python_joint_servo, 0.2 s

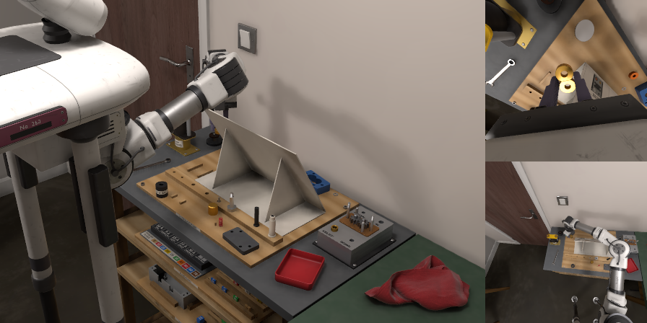R joints 13 111 -113 76 -64 74 4, 809 220 138, 1 0 -100, 78 -62 1, 29. Torso joints 670. Base. Camera -409 -1055 1018, 63 60 -50, 69 -72 0
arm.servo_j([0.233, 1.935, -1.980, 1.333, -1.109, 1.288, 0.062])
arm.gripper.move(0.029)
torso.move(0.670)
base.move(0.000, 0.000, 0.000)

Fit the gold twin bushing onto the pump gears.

arm.servo_j([0.354, 1.925, -1.876, 1.375, -1.152, 1.356, -0.027])
arm.gripper.move(0.000)
